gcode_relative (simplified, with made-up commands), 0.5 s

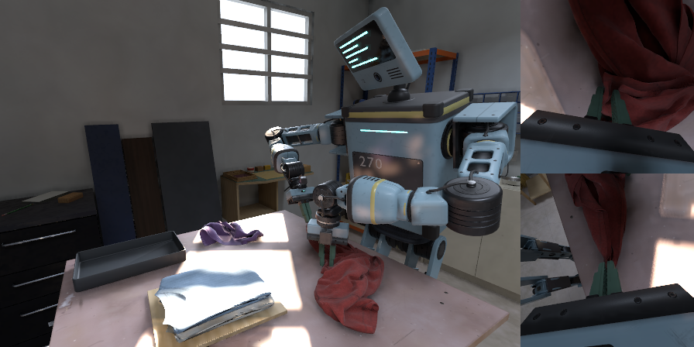R 289 -170 928, 12 57 -81, 98 -21 0, 3. L 423 47 899, -1 0 -100, -56 83 1, 16. Base. Camera 976 533 1330, -54 -81 -22, -83 56 -2

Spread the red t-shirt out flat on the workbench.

T1 G91 G1 X0.0 Y0.0 Z0.0 A0.0 B0.0 C0.0 S5.4
T2 G91 G1 X-0.2 Y0.3 Z0.0 A0.3 B0.3 C0.0 S1.7
